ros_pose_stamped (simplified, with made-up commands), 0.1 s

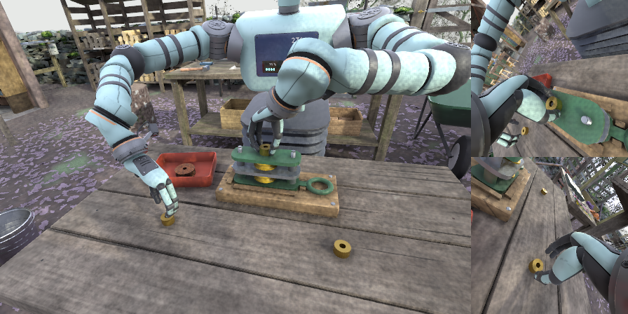R 610 -192 46, 1 0 -100, 45 89 0, 40, tips 13 13 104, 18 65 105, 4 66 105. L 468 0 122, 0 1 -100, 53 85 1, 21, tips 11 -24 104, 17 -58 105, 4 -56 104. Base. Camera 932 80 377, -82 -27 -50, -28 96 -7
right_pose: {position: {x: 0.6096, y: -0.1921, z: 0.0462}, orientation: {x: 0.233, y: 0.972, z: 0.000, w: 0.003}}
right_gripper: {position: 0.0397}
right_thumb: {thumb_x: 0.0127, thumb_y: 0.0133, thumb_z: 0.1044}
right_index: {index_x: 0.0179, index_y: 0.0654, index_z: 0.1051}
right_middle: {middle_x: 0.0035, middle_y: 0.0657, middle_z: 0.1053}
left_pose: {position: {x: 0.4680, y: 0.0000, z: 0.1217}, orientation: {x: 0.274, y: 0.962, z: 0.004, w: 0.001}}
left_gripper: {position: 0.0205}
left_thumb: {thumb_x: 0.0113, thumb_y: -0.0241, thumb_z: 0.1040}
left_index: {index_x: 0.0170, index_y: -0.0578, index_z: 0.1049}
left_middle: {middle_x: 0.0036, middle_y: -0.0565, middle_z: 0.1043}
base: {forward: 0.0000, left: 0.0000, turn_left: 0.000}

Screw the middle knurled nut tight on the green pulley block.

right_pose: {position: {x: 0.6094, y: -0.1919, z: 0.0465}, orientation: {x: 0.234, y: 0.972, z: 0.000, w: 0.003}}
right_thumb: {thumb_x: 0.0128, thumb_y: 0.0128, thumb_z: 0.1043}
right_index: {index_x: 0.0179, index_y: 0.0654, index_z: 0.1050}
right_middle: {middle_x: 0.0035, middle_y: 0.0661, middle_z: 0.1051}
left_pose: {position: {x: 0.4669, y: 0.0003, z: 0.1222}, orientation: {x: 0.393, y: 0.919, z: 0.000, w: 0.000}}
left_gripper: {position: 0.0053}
left_thumb: {thumb_x: 0.0133, thumb_y: -0.0361, thumb_z: 0.1010}
left_index: {index_x: 0.0170, index_y: -0.0479, index_z: 0.1029}
left_middle: {middle_x: 0.0036, middle_y: -0.0525, middle_z: 0.1033}
base: {forward: 0.0001, left: 0.0002, turn_left: 0.000}
